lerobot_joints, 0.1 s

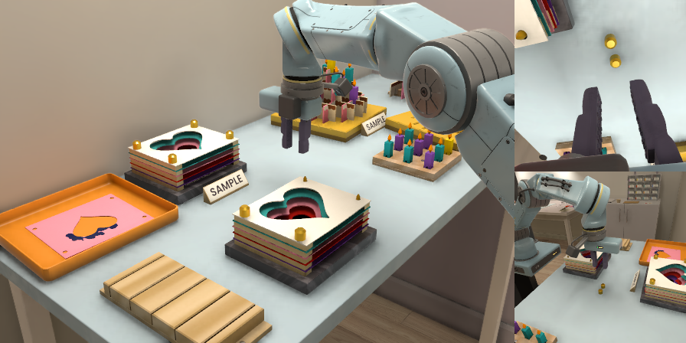R joints 19 53 -5 44 -27 101 -144, 686 -244 904, 0 0 -100, 100 -1 0, 24. Torso joints 366. Base. Camera 172 467 1264, 59 -69 -42, -76 -65 -2
{"j1.pos": 19.5, "j2.pos": 52.7, "j3.pos": -5.3, "j4.pos": 43.8, "j5.pos": -26.8, "j6.pos": 100.8, "j7.pos": -143.5, "grip.pos": 33, "t1.pos": 366.2, "forward.pos": 0.0, "left.pos": 0.0, "turn_left.pos": 0.0}

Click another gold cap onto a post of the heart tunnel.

{"j1.pos": 21.2, "j2.pos": 56.4, "j3.pos": -4.5, "j4.pos": 43.3, "j5.pos": -25.2, "j6.pos": 96.2, "j7.pos": -142.7, "grip.pos": 33, "t1.pos": 366.2, "forward.pos": 0.1, "left.pos": -0.1, "turn_left.pos": 0.0}
